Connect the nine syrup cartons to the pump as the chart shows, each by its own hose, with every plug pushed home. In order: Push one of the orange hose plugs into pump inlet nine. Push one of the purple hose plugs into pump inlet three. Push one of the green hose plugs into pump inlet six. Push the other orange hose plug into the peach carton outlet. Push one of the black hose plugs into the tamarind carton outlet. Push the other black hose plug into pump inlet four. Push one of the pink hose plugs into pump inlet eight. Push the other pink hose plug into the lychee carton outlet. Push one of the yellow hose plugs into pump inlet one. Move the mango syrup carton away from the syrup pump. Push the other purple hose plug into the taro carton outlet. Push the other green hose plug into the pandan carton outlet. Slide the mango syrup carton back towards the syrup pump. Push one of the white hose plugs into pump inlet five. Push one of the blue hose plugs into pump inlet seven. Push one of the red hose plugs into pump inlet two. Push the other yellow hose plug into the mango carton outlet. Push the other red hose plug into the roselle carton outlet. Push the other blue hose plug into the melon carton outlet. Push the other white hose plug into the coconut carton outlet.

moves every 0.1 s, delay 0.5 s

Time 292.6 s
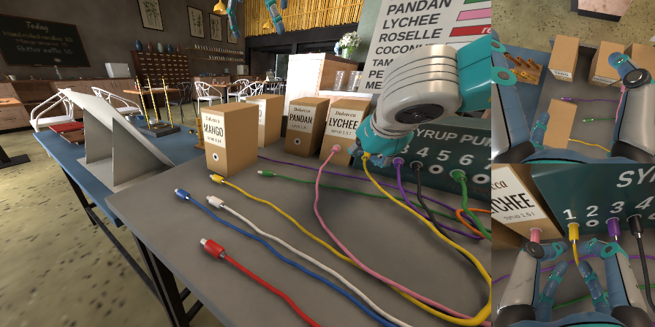C528 R567540347537566565517564425025t500481623i519500623m500519623r481500623e593478262 L504468382529577557589456514093t500556625i595500609m500449625r406500610e421431322 E526528

L484537484503516508500r497500497
L486540486503516508500
L486540485503516509500
L485539485503517509500e484510497
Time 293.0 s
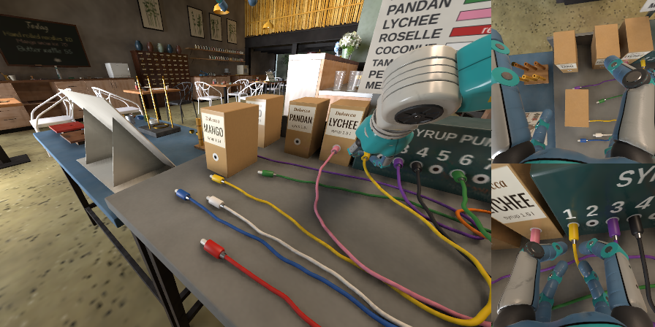C528 R567540347537566565517564425025t500481623i519500623m500519623r481500623e593479262 L495462376532581550594467493102t500560624i594500610m500444625r406500610e412430320 E526528

L485539485503517508500
L486539485502516508500
L487535486502514508500
L489528489502512506500
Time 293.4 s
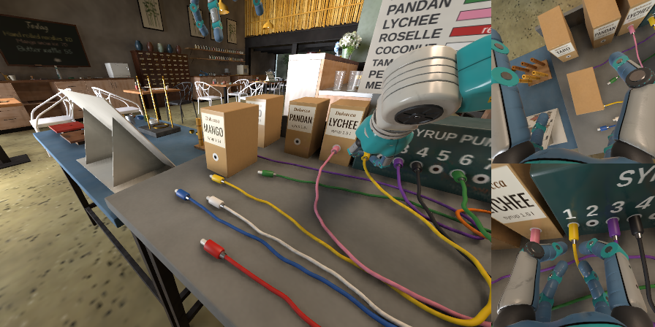C528 R567540347537566565517564425025t500481623i519500623m500519623r481500623e593479261 L487478369533583545593480469111t500563623i595500610m500438624r407500611e401436319 E526528

L493518493502508504500
hold
L500499498
hold
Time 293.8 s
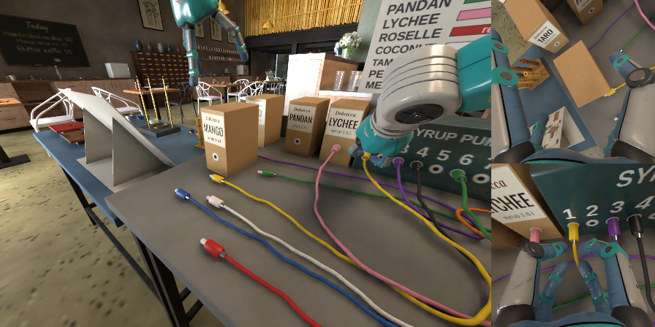C528 R567540347537566565517564425025t500481623i519500623m500519623r481500623e593478262 L480498362532586540583495444111t500563623i595500610m500438624r407500612e394442318 E526528

hold
L503505503
L508517508
L512526512500501500500e517508512
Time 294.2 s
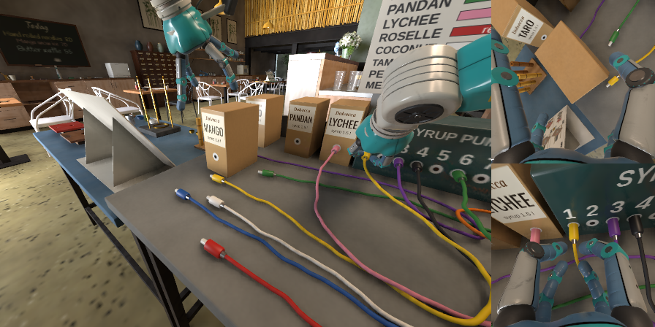C528 R567540347537566565517564425025t500481623i519500623m500519623r481500623e593478262 L477505360532586539577500436111t500563623i595500610m500438624r407500612e392443318 E526528

L515530514
L513527513500501500500
L509522510
L507517508
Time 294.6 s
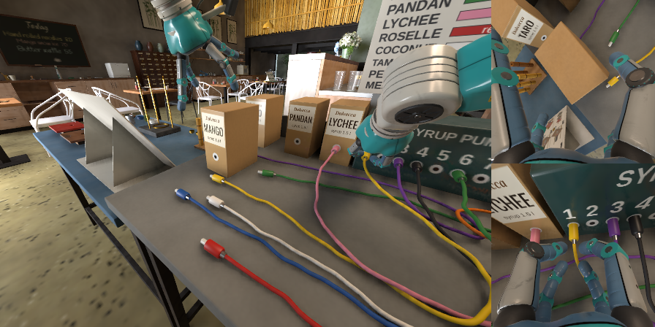C528 R567540347537566565517564425025t500481623i519500623m500519623r481500623e593479262 L479507361532586539577500436111t500563623i595500610m500438624r407500612e395445320 E526528

L507517507
L505512505
hold
L500499500r498500498
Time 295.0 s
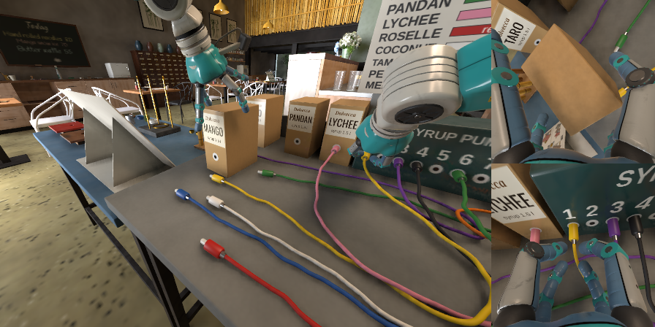C528 R567540347537566565517564425025t500481623i519500623m500519623r481500623e593478261 L484520366532587538576500435111t500563623i595500610m500438624r407500612e402450325 E526528

Lr497500498
Lt500499500i502500499r496500496
Lt500494500m500504499
Lr498500498
